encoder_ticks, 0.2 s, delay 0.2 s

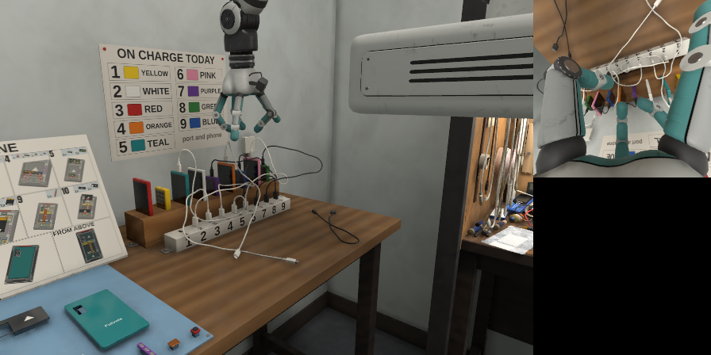R joints 4 33 106 -9 38 -13, 595 -60 265, 6 -10 -99, 96 28 3, 38, tips 0 -32 134, 111 -36 130, 19 26 134, -10 14 133, -110 -36 132. Torso joints 851. Base. Camera -31 560 354, 65 -72 -23, -74 -67 -1
2094,2422,3252,1950,2479,1897,38,0,-32,134,111,-36,130,19,26,134,-10,14,133,-110,-36,132,851,0,0,2048

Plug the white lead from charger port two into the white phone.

2028,2421,3383,1998,2379,1903,23,0,-22,133,113,-36,129,11,15,132,-11,14,133,-112,-37,130,850,0,0,2048
